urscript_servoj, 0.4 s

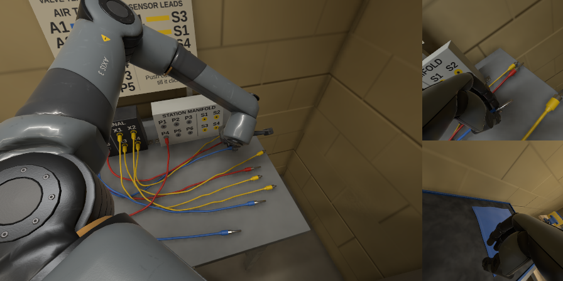R joints 101 128 -94 130 -108 103 -76, 347 -452 277, -1 1 -100, 3 -100 -1, 23, tips 17 27 123, 25 66 124, 6 66 125, -13 40 67. L joints 94 62 -117 101 -123 62 -54, 553 255 45, 7 -7 -100, -64 -77 1, 8, tips 17 -36 123, 25 -60 124, 6 -60 124, -13 -42 57. Torso joints 716. Base. Head 35 48. Camera 114 45 609, 55 38 -74, 57 -82 0
servoj([1.7675, 2.2327, -1.6459, 2.2654, -1.8854, 1.7931, -1.3193]) # right
rq_move(195) # right
set_thumb([0.017, 0.027, 0.123]) # right
set_index([0.025, 0.066, 0.124]) # right
set_middle([0.006, 0.066, 0.125]) # right
set_ring([-0.013, 0.040, 0.067]) # right
servoj([1.6406, 1.0905, -2.0488, 1.7697, -2.1467, 1.0734, -0.9439]) # left
rq_move(234) # left
set_thumb([0.017, -0.036, 0.123]) # left
set_index([0.025, -0.060, 0.124]) # left
set_middle([0.006, -0.060, 0.124]) # left
set_ring([-0.013, -0.042, 0.057]) # left
set_torso([0.716])
set_base([0.000, 0.000, 0.0000])
set_head([0.6118, 0.8388])

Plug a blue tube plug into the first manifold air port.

rq_move(196) # right
set_thumb([0.016, 0.027, 0.124]) # right
set_middle([0.006, 0.067, 0.124]) # right
servoj([1.6401, 1.0918, -2.0497, 1.7704, -2.1466, 1.0730, -0.9447]) # left
rq_move(255) # left
set_thumb([0.020, -0.055, 0.116]) # left
set_index([0.024, -0.050, 0.121]) # left
set_middle([0.006, -0.051, 0.120]) # left
set_ring([-0.013, -0.043, 0.056]) # left
set_base([0.000, 0.000, 0.0002])
set_head([0.6104, 0.8388])
